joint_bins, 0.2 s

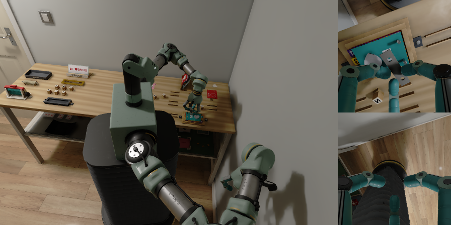R joints 112 66 -94 119 -117 123 -17, 395 -333 231, 0 0 -100, -87 -48 -1, 36, tips 0 -26 133, 23 13 133, -23 13 133. L joints 100 61 -115 120 -119 92 -153, 386 318 55, -9 3 -100, -99 6 9, 18, tips 0 21 133, 12 -9 131, -12 -9 131. Torso joints 327. Base. Camera 47 -649 990, 14 71 -69, 99 -14 5

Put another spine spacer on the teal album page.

128 128 128 128 128 128 128 66 128 128 128 128 128 128 128 128 128 126 124 126 129 127 126 117 5 128 128 128 128 128 128 128 128 128 128 128 128 128
